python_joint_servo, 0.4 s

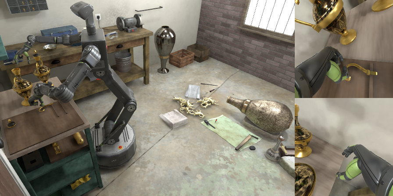R joints 64 43 -47 62 92 -61 -18, 645 -279 1018, 2 34 -94, 89 42 17, 65, tips 15 7 124, 24 86 125, 6 87 125, -10 40 67, -21 39 60. L joints 54 48 -79 102 43 -47 34, 495 153 839, 0 0 -100, -86 50 0, 9, tips 17 -30 107, 18 -65 108, 6 -43 74, -10 -40 66, -22 -39 60. Torso joints 471. Base. Camera -20 1547 1785, -19 -79 -58, -97 24 0
right.servo_j([1.115, 0.756, -0.826, 1.078, 1.599, -1.056, -0.308])
right.gripper.move(0.065)
right.move_thumb(0.015, 0.007, 0.124)
right.move_index(0.024, 0.086, 0.125)
right.move_middle(0.006, 0.087, 0.125)
right.move_ring(-0.010, 0.040, 0.067)
right.move_little(-0.021, 0.039, 0.060)
left.servo_j([0.947, 0.831, -1.382, 1.775, 0.756, -0.813, 0.586])
left.gripper.move(0.009)
left.move_thumb(0.017, -0.030, 0.107)
left.move_index(0.018, -0.065, 0.108)
left.move_middle(0.006, -0.043, 0.074)
left.move_ring(-0.010, -0.040, 0.066)
left.move_little(-0.022, -0.039, 0.060)
torso.move(0.471)
base.move(0.000, 0.000, 0.000)

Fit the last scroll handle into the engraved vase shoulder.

right.move_little(-0.021, 0.039, 0.059)
left.servo_j([0.938, 0.823, -1.384, 1.762, 0.747, -0.803, 0.585])
left.move_index(0.017, -0.065, 0.108)
left.move_little(-0.021, -0.039, 0.059)
